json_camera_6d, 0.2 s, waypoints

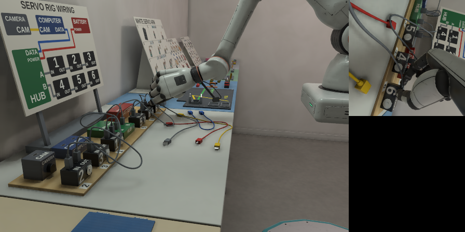R -79 -64 1230, -59 30 75, -74 19 -65, 0, tips 29 49 177, 31 82 176, 8 53 98, -14 52 85, -30 52 79. Base. Camera 344, 1 -96 -28
{"arm": {"position": [-0.079, -0.064, 1.230], "rotation": [0.333, 0.936, -0.111, -0.738, 0.185, -0.649], "gripper": 0.000, "thumb": [0.029, 0.049, 0.177], "index": [0.031, 0.082, 0.176], "middle": [0.008, 0.053, 0.098], "ring": [-0.014, 0.052, 0.085], "little": [-0.030, 0.052, 0.079]}, "base": [0.000, 0.000, 0.000]}

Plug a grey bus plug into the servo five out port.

{"arm": {"position": [-0.079, -0.058, 1.234], "rotation": [0.336, 0.935, -0.116, -0.732, 0.182, -0.656], "gripper": 0.000, "thumb": [0.033, 0.057, 0.175], "index": [0.031, 0.077, 0.175], "middle": [0.008, 0.053, 0.098], "ring": [-0.014, 0.051, 0.086], "little": [-0.029, 0.052, 0.079]}, "base": [0.000, 0.000, 0.000]}
